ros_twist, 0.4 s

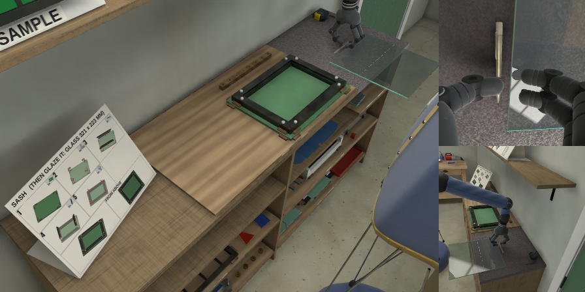R 582 -887 34, -12 1 -99, -98 17 12, 20, tips 0 -22 159, 15 20 160, -15 21 160. Base. Camera 162 823 1124, 37 -58 -73, -84 -54 0

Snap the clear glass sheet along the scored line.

twist: {linear: {x: -0.222, y: 0.010, z: 0.021}, angular: {x: -0.04, y: -0.23, z: 0.00}}
gripper: {position: 0.020}
thumb: {thumb_x: 0.000, thumb_y: 0.000, thumb_z: 0.000}
index: {index_x: 0.000, index_y: 0.000, index_z: 0.000}
middle: {middle_x: 0.000, middle_y: 0.000, middle_z: 0.000}
cmd_vel: {linear: {x: 0.000, y: 0.000}, angular: {z: 0.003}}
